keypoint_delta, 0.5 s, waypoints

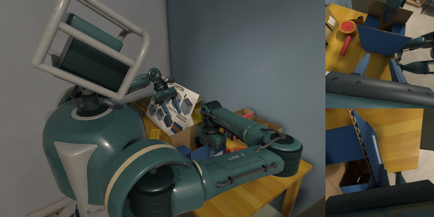R 148 586 683, 0 100 1, 57 1 -82, 3. L 17 496 887, 39 74 -55, -82 0 -57, 50. Base. Camera 756, -3 46 88, 100 7 0

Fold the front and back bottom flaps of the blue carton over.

R500506500481500527519500473 L500500500 B500500500
